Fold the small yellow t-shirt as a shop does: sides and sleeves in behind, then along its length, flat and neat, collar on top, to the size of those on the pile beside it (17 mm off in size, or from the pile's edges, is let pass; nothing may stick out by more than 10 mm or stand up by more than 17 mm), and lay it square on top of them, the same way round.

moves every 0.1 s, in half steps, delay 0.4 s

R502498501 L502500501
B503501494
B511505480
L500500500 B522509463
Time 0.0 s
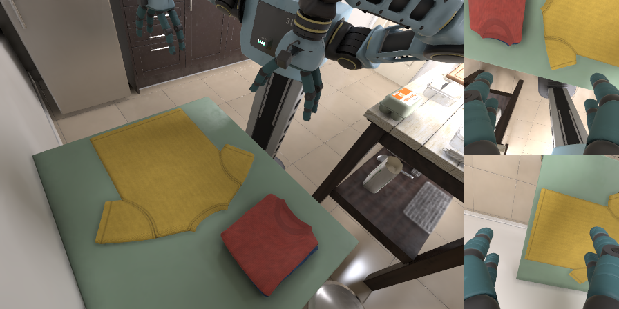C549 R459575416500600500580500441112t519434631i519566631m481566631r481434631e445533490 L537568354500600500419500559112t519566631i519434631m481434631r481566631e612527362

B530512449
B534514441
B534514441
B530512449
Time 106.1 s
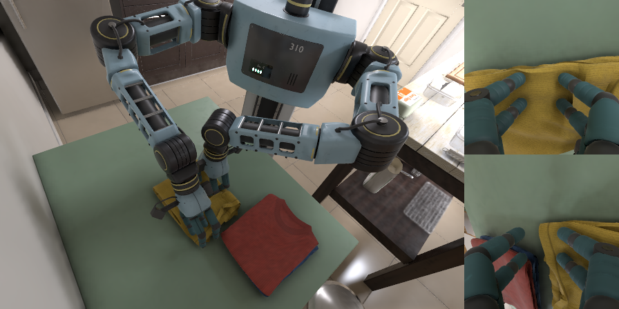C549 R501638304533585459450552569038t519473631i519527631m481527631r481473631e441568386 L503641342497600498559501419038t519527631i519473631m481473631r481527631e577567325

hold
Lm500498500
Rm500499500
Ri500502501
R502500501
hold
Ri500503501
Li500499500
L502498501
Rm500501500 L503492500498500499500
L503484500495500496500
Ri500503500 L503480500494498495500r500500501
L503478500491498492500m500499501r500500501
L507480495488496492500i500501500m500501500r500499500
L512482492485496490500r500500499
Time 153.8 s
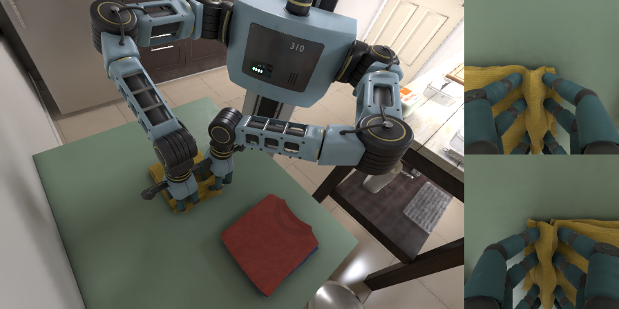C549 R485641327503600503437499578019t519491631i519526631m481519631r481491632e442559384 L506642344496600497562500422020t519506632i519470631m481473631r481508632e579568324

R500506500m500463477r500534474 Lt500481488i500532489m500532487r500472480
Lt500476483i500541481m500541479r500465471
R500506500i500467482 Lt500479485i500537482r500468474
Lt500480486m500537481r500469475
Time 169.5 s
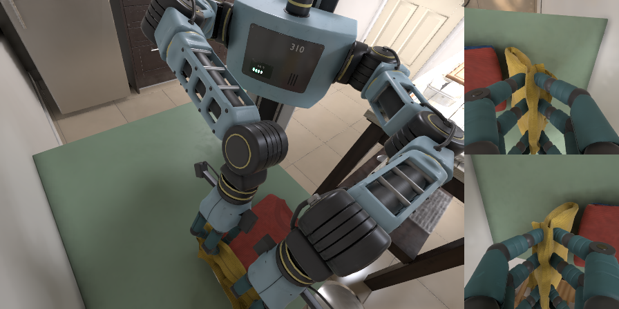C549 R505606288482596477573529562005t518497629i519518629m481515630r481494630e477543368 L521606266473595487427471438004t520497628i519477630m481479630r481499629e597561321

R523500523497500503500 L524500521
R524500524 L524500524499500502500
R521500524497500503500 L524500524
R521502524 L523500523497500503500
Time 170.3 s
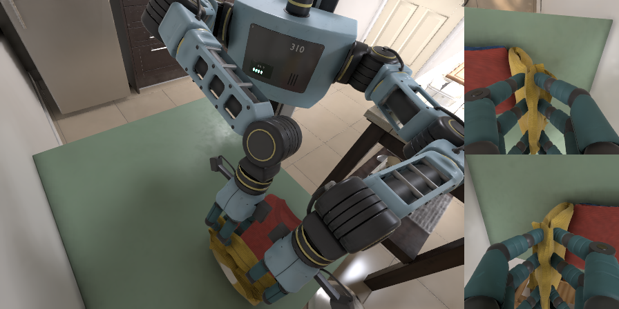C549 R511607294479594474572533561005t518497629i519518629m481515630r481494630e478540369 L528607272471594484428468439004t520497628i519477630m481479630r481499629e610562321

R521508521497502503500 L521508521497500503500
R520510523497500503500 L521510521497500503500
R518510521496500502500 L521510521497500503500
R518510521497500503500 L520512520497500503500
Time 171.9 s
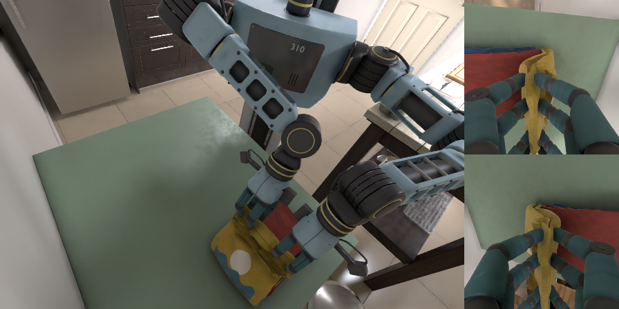C549 R525616305472591469570541559005t518497629i519518629m481515630r481494630e486538368 L542615284465591478430459441004t520497628i519477630m481479630r481500629e631567328

R515516516e511514494 L515516516499500502500e520498510
R515516516500502503500e505520494 L515514516497500503500
R515514516e504522493 L514514515
R515514516499500502500 L514514515
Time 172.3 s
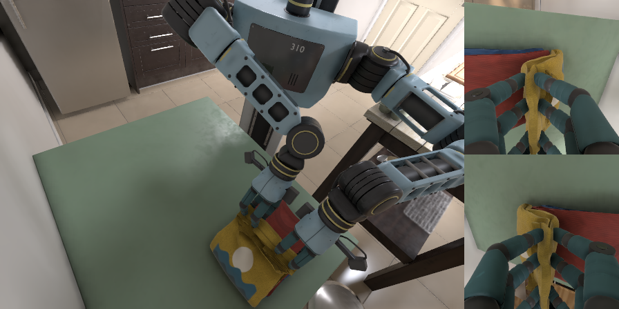C549 R528619308471590468569543558005t518497629i519518629m481515630r481494630e488539368 L545619286464590477431457442004t520497628i519477630m481480630r481500629e635567330

R512514516497500503500 L514514515497502500500
R512514516 L514512515
R511512515e508518494 L512512513497500500500
R512510513e502520494 L512510513499500502500
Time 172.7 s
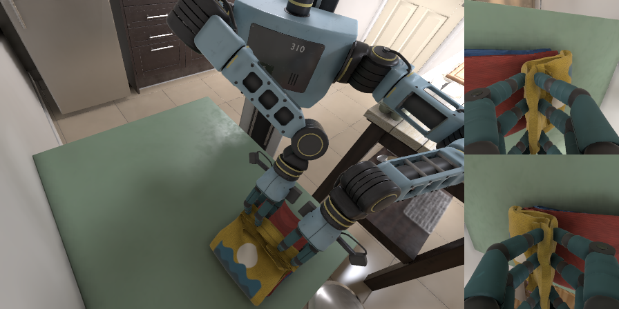C549 R531622310470590468569544558005t518497629i519518629m481515630r481494630e490542367 L548622288463590476432456442004t520497628i519477630m481480630r481500629e638568332

R511508512499500502500e500522494 L511510512
R511508512e504518495 L512508511499500502500
R509508511e504516495 L511508509
R509508511499502502500e504512498 L509508511
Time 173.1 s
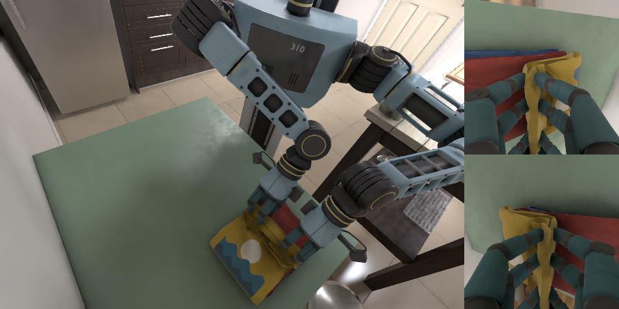C549 R533624312469589467568545558005t518497629i519518629m481515630r481494630e491544366 L550624290462589475432455443004t520497628i519477630m481480630r481500629e641568334

R509506511e505514497 L509506511
R508506509e500516497 L508506509499500502500
R506504511497500500500e498518496 L508504509
R503504508
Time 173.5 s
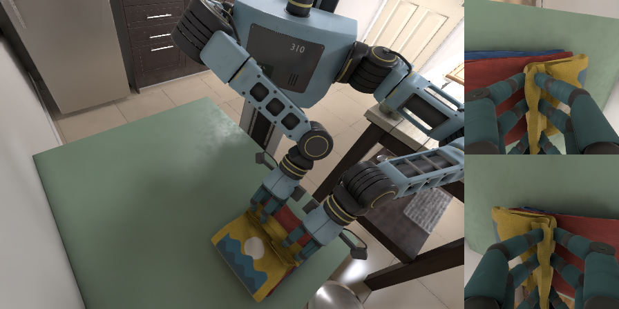C549 R535626314468589467568546558005t518497629i519518629m481515630r481494630e491546366 L552626292462589474432454443004t520497628i519477630m481480630r481500629e643569336

hold
hold
hold
hold
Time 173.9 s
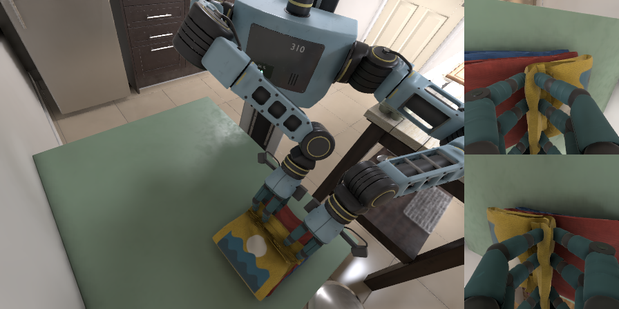C549 R537627315467588466568547557005t518497629i519518629m481515630r481494630e491549365 L553626293461588474433453443004t520497628i519477630m481480630r481500629e645569337

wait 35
R502498504 L502500504498502499500
R503500505501502498500 L503500505
R505500507 L505500507500502497500
R506500508 L506500505
R506500508503500497500 L506500505503500497500
R506500508 L506500505
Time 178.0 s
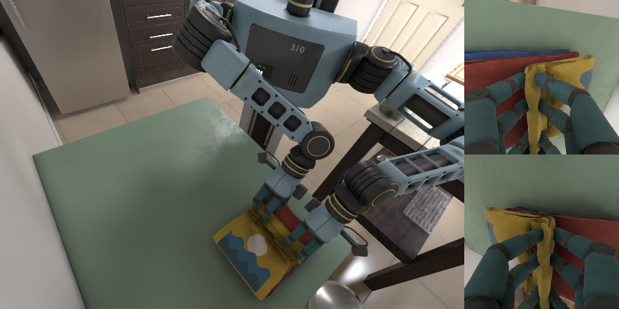C549 R537627315467588466568547557005t518497629i519518629m481515630r481494630e491549365 L554627293461588474432453443004t520497628i519477630m481480630r481500629e645569337

R505500507 L505500507501500496500
R505500507501500498500 L506500508
R506500508503502497500 L506500508
R506502508 L508500507501502498500
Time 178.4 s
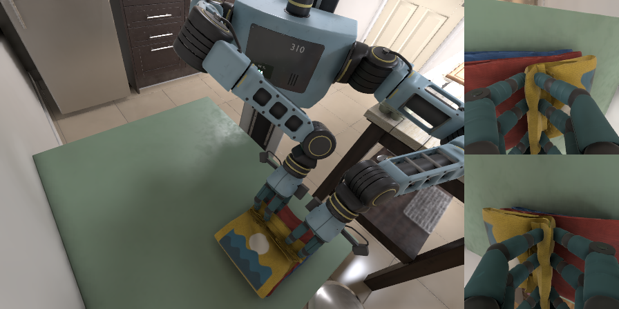C549 R538627316468589467568545557005t518497629i519518629m481515630r481494630e492549365 L555627294462589475431455443004t520497628i519477630m481479630r481500629e645569337

R506502508501502496500 L506500505503502497500
R505500507 L506500505
R503500505
hold
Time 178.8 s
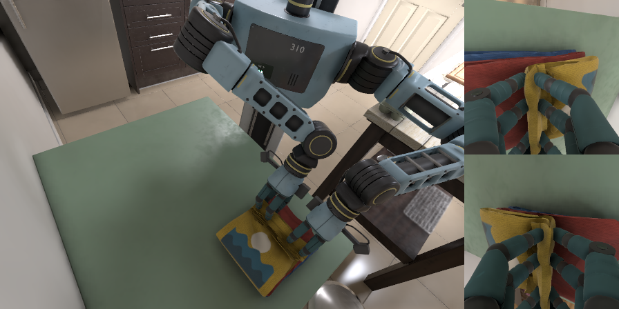C549 R539627317469590469569544558005t518497629i519518629m481515630r481494630e492550365 L556627295463590475431456443004t520497628i519477630m481479630r481500629e646569338

hold
hold
hold
hold
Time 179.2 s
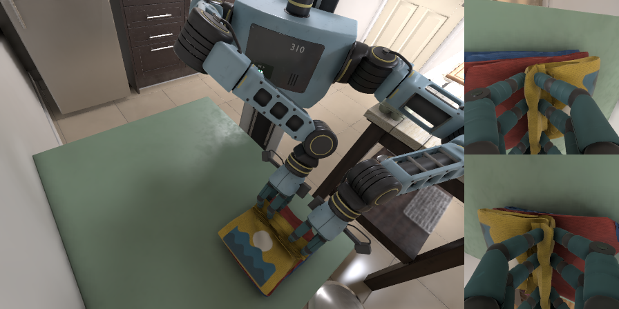C549 R540628317470590469570543558005t518497629i519518629m481515630r481494630e492550365 L557627295464590477430457443004t520497628i519477630m481479630r481500629e646569338

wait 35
R502500504500500500500t501518488i500470484m500467480r500531477 L500500503501500498500t499483488i500533484m500533483r500472477
Rt501504496i500483493m500482491r500515490 L502500504t499499497i500521493m500520492r500489491
R503498505501500498500t500485501i500500501m500502499r500491499 L503498505t499520502i500505499m500503499r500515500
Rt500478502i500508502m500511501r500480501 Lt499523502i500497501m500495501r500526502
R502496507501500498500t500478502i500510502m500513502r500479501 L503496505500500497500t499526502i500493502m500493502r500526502
R500498506501500498500t500483501i500510501m500512501r500482500 L502496504t499518501m500492502r500522501
R500496506503500497500t500495500i500504500m500505500r500493500 L503496505503500497500t500507501i500497501m500496501r500509500
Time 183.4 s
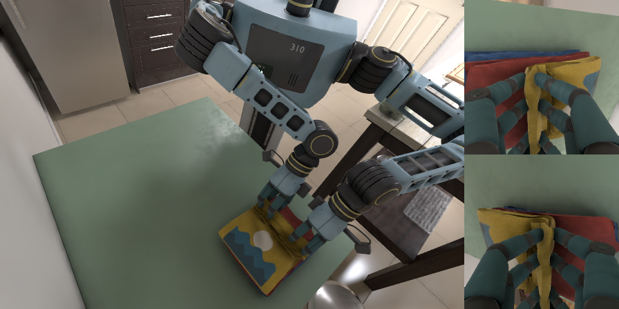C549 R540628317470590469570543558007t518495629i519518629m481515630r481493630e492550365 L557627296464591477430458442006t520501629i519479630m481480630r481501629e646569338

R503496505504500495500t500501500i500501500m500501500r500499500 L503496505504500495500t500499500m500499500r500501500
R505496507502500494500t500506499i500492498m500491498r500509498 L505496507504500495500t500498499i500503499m500503499
R505494507504500493500t500513497i500479494m500479494r500521494 L502494507505500494500t500494498i500511497m500512497r500489498
R503494505504500493500t500520493i500469487m500469487r500531488 L502492507505500494500t500490498i500518495m500518495r500483496
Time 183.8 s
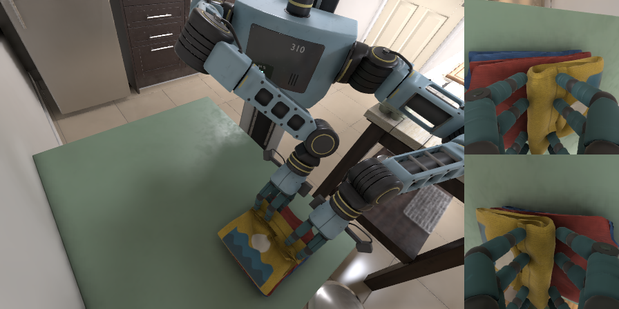C549 R541628318471591470570541558040t518470631i519526631m481527631r481472631e492550365 L558627296465591477429459442038t518528631i519474631m481474631r481528631e646568338

R502492504507500492500t500514496i500478492m500479492r500522493 L500492506505500491500t500492498i500514496m500514496r500487496
R500490503507500492500t500506499i500492498m500492498r500508498 L500490503505500491500t500496500i500506499m500506499r500494499
R497486503508500491500t500502501i500499502m500497501r500503501 L499486502506500490500i500501501m500501501
R496480502509500489500t500501501i500501502m500499501r500500501 L497480500509500489500t500500501i500498502m500498502r500502502
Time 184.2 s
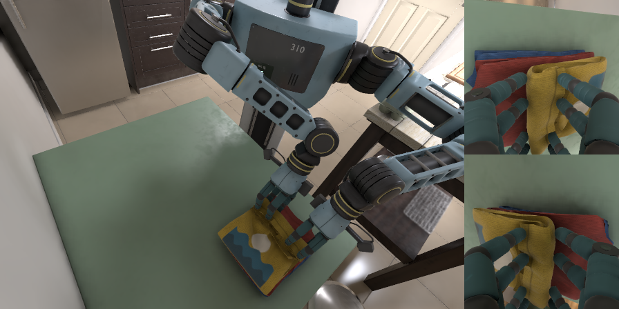C549 R542627319475593472572537559012t518483628i519510627m481510626r481488626e490550365 L559626297468593481428463441024t518522630i519482629m481483629r481521630e646568338

R496476502509500487500t500500501i500502502m500501502r500499502 L497476500511500488500
R494474500509500487500t500500501m500501501r500499501 L497474500511500488500i500499501r500502501
R496474499510500485500t500500501i500502501m500502501r500498501 L497474500510500485500i500499501m500499501
R496476499512500486500r500498501 L496476499510500485500t500500501r500501501
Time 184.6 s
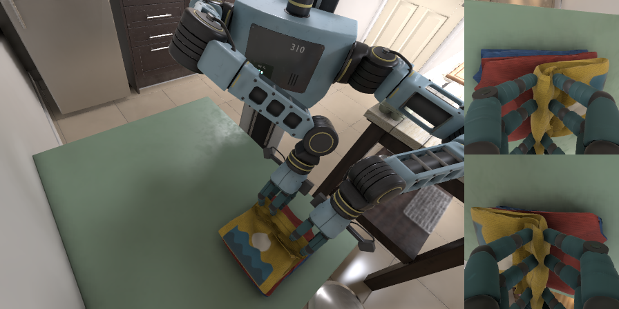C549 R542625319479595476573532561010t518484629i519509628m481510628r481489628e488550365 L559625297473595484427469440016t518519630i519487629m481487629r481516629e643567336

R494478498512500486500i500501501m500502501 L493478499510500485500i500499501m500499501r500502501
R491482498511500488500i500501501 L491480498511498488500t500505501i500490501m500490501r500506501
R490482496509500487500t500495500i500509501m500510501r500492501 L490482496511498488500t500507500i500489500m500489500r500508500
R488484495509500487500t500491501i500513501m500513501r500488501 L490482494510498485500m500490500
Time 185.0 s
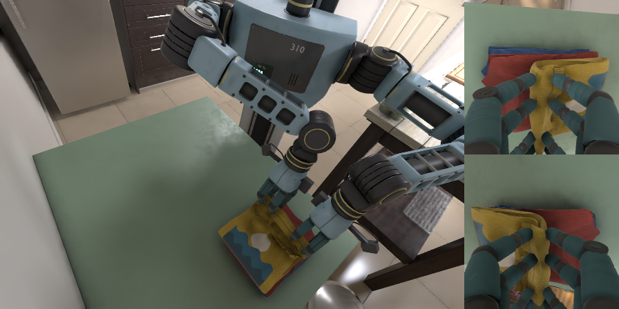C549 R542621319488598483575520562014t518483630i519513630m481512629r481487629e484550365 L559620297481598491424480438018t518519630i519485630m481485630r481518630e639566332

R487484494512500486500 L487484494510500485500i500495500m500495500r500504500
R485484492512500486500 L485484492510500485500
R485486492512498486500 L485486492511500488500
R488490495 L488488495508498491500
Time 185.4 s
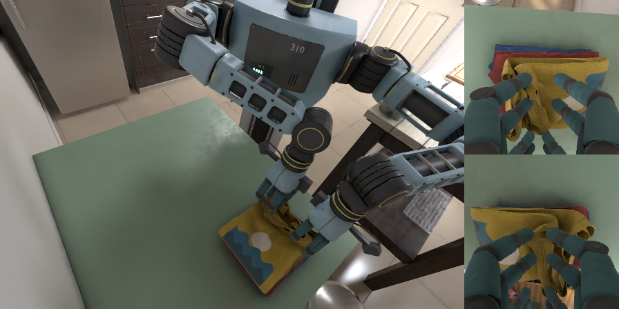C549 R541618318495599489576511564024t518479631i519519631m481519631r481480631e480550366 L557617296489599497424490436033t518525631i519476631m481476631r481525631e633564329

hold
hold
L500498503
hold
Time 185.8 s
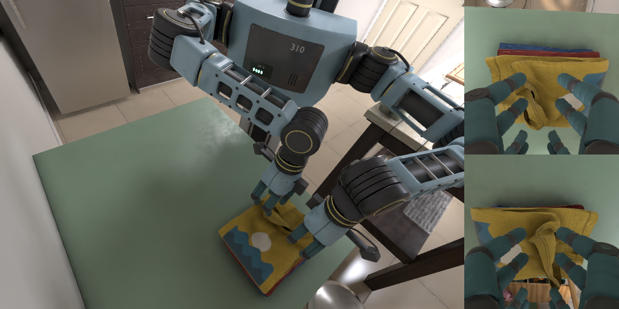C549 R539616316502600495577501564035t518475631i519526631m481526631r481474631e477552366 L555615294496600503423499436036t518526631i519474631m481474631r481526631e626563326

hold
hold
hold
hold
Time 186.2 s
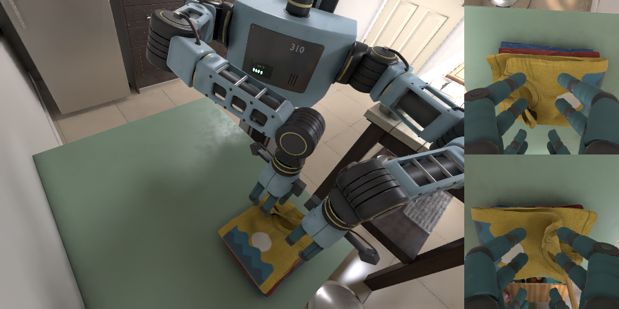C549 R538615316503600496576500565035t518474631i519526631m481526631r481474631e477552366 L555615294497600504424500435036t518526631i519474631m481474631r481526631e625563325

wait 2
R497498500 L500498503
R487498494 L506500508496502502500
R477496487500502500500 L514500515493502505500
R468496482 L518500521492502506500
R466496481 L519500524492502509500
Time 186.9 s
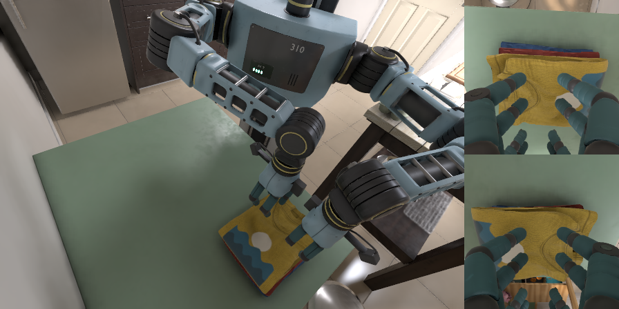C549 R538615316503600496576500565035t518474631i519526631m481526631r481474631e477552366 L555615294497600504424500435036t518526631i519474631m481474631r481526631e626563325

R466498481 L517502526492500509500
R468498482 L516504525492500509500e537498519
R471500482498500499500 L514506523492500509500
R472498483 L513506525491500508500
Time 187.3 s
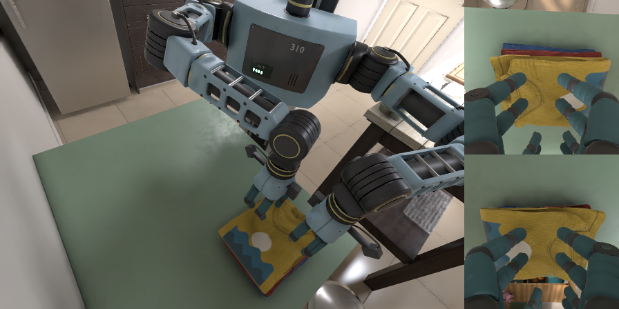C549 R533615312503600496577500564035t518474631i519526631m481526631r481474631e475552366 L558615297493600499423494436036t518526631i519474631m481474631r481526631e631563328

R475500486 L510506528491500508500
R478498489 L509506532491500508500
R481500488 L506508535489500509500
R484500491500502500500 L504510538489500509500
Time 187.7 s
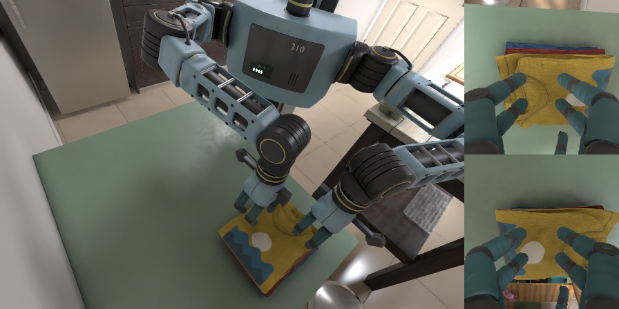C549 R529615309504600496577500564035t518474631i519526631m481526631r481474631e474553367 L560616300488599494424487437036t518526631i519474631m481474631r481526631e638563331

R484502491 L500510540489500509500
R484502491 L497512540489500509500
R485504490501500498500 L495512536491500508500
R487504491 L495512533492500506500
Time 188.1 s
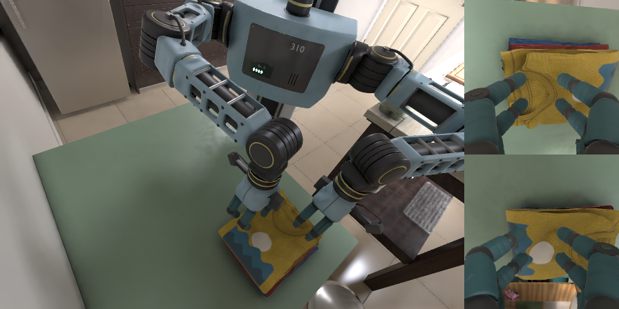C549 R526615307504600496577499564035t518474631i519526631m481526631r481474631e473553367 L562618305483598488424479438036t518526631i519474631m481474631r481526631e644564336

R488504492501500498500 L495512527493500508500
R490506494501500498500 L496512526495500506500
R490508494501500496500 L496512523495500506500
R491508495 L496510520496500505500
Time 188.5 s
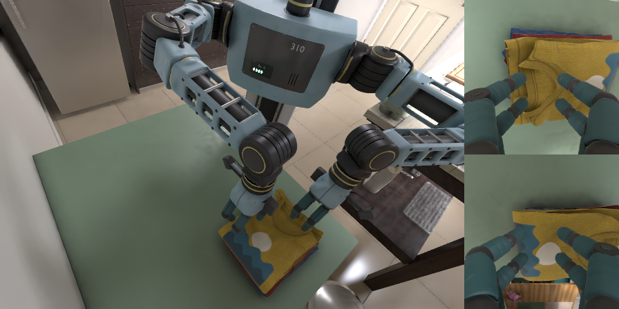C549 R523616305504600497577498563035t518474631i519526631m481526631r481474631e473554366 L561620311479596482426472439036t518526631i519474631m481474631r481526631e647565339

R493508496501500496500 L494510516496500505500
R495508496503500497500 L494510513
L496508510
hold
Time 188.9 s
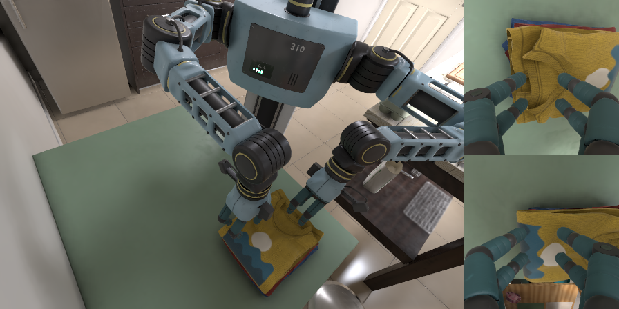C549 R522617303506600498577496563035t518474631i519526631m481526631r481474631e473556366 L560622315475595479427467440036t518526631i519474631m481474631r481526631e649566340

hold
hold
L498500506505502504500
L495504509508504507500
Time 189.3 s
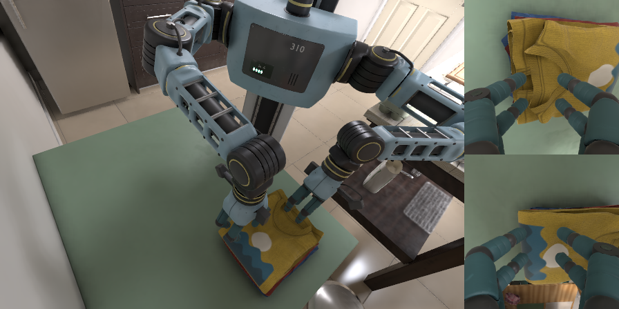C549 R521618302507600499577495563035t518474631i519526631m481526631r481474631e474557366 L560623316474594478427466440036t518526631i519474631m481474631r481526631e649567341

L494506510511504509500
L494508510511504509500
L495508509509504508500
L495508509509504508500
L495508509509504508500
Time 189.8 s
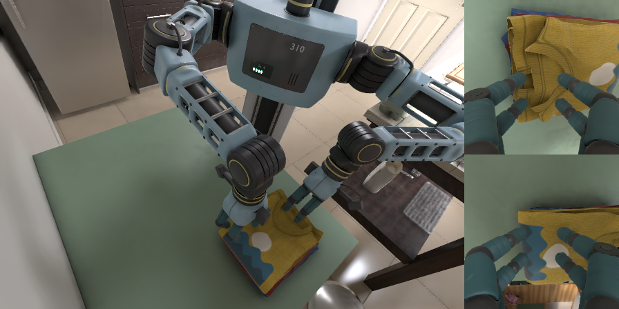C549 R521618302507600499577495563035t518474631i519526631m481526631r481474631e474557366 L559624317471594482427466440036t518526631i519474631m481474631r481526631e650567341

L496508507509504508500
L498508506508504507500
L496510505508504507500
L496512505506502505500
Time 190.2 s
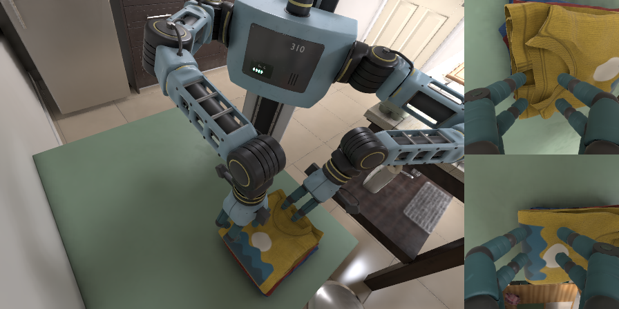C549 R521618302507600499577495563035t518474631i519526631m481526631r481474631e474557366 L558626318466593488428466440036t518526631i519474631m481474631r481526631e651567343

L496512505506502505500
L496510502505502504500
L496508502503502503500
L494504500
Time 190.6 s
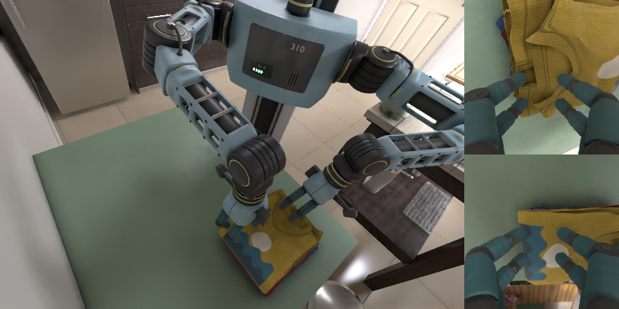C549 R521618302507600499577495563035t518474631i519526631m481526631r481474631e474557366 L558627319462592492428466440036t518526631i519474631m481474631r481526631e652568343

L494502500
L493502499
R497500503 L490502496
L490502494
